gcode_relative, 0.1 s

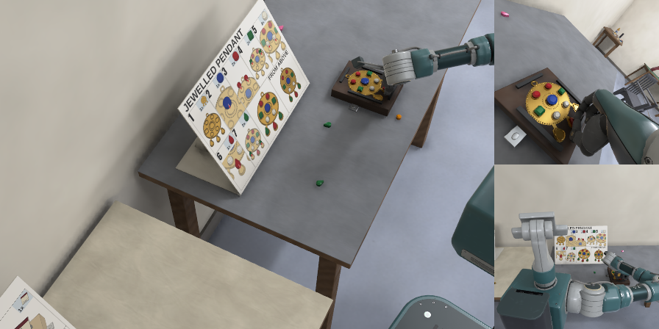R 496 -333 36, 1 0 -100, 38 -93 0, 0, tips 18 40 105, 20 51 106, 7 44 64, -10 41 57, -21 41 52. Base. Camera -24 870 1471, 38 -44 -81, -78 -62 -3

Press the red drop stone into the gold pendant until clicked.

G91 G1 X3.3 Y4.3 Z8.6 A-0.1 B-0.3 C1.5 S6.0
M100 (thumb) 0.2 -8.0 0.2
M100 (index) -0.6 9.0 1.1
M100 (middle) 0.0 0.0 -0.9
M100 (ring) 0.0 -2.1 1.1
M100 (little) 0.1 -0.2 4.1
